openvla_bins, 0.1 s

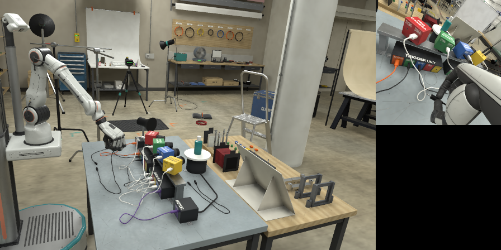R -444 160 1698, -13 94 32, 98 16 -8, 0, tips 24 54 154, 26 78 156, 9 64 89, -15 61 80, -31 60 72. Base. Camera 836, 8 -95 -31

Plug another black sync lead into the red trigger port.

131 126 128 128 135 131 1 128 128 128 128 128 128 128 128 128 128 128 128 128 128 128 128 128 128
